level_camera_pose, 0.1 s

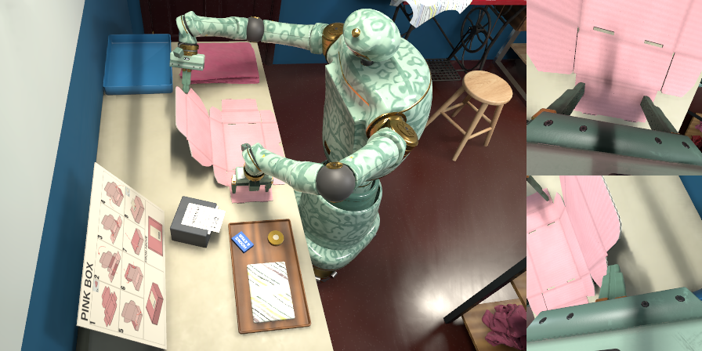R -177 966 1103, -5 89 -46, -100 -3 4, 0. L 64 1107 793, -2 98 18, 99 0 12, 100. Base. Camera 1123, 8 79 61, 100 -10 0
R456742526495589454400497504000 L516777448498598518599500512100 B500500500

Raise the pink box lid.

R461739527502588453400501499000 L516780448497598518599500515100
